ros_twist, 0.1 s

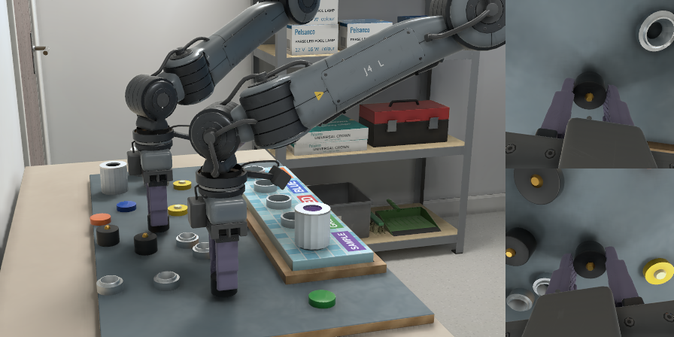R 361 -48 48, 0 0 -100, 0 -100 0, 36. L 297 222 50, 0 0 -100, 0 -100 0, 37. Base. Camera 467 1105 474, -23 -93 -29, -97 24 -1

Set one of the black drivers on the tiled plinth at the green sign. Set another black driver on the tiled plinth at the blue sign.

right_twist: {linear: {x: -0.160, y: -0.065, z: 0.071}, angular: {x: 0.00, y: 0.00, z: 0.00}}
right_gripper: {position: 0.029}
left_twist: {linear: {x: -0.124, y: -0.125, z: 0.123}, angular: {x: 0.00, y: 0.00, z: 0.00}}
left_gripper: {position: 0.029}
cmd_vel: {linear: {x: 0.000, y: 0.000}, angular: {z: 0.00}}
